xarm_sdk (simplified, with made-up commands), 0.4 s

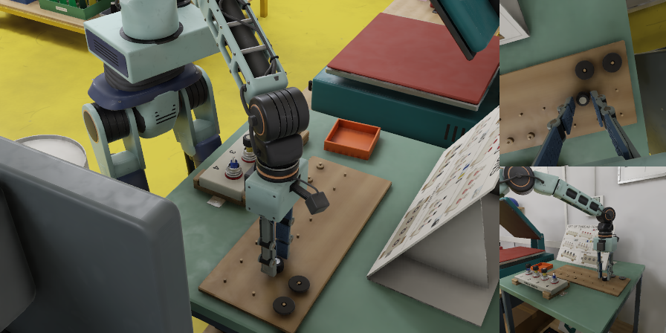R 678 -169 42, 0 0 -100, 34 -94 0, 35. Base. Camera 1208 -640 771, -62 49 -61, 63 78 -1
arm.set_servo_cartesian([677.6, -168.8, 41.6, -179.9, 0.1, 20.0])
arm.set_gripper_position(215)
base.move(0.0, 0.0, 0.0)

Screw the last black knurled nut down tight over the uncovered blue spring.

arm.set_servo_cartesian([677.9, -168.5, 41.5, -180.4, -0.2, 20.0])
arm.set_gripper_position(122)
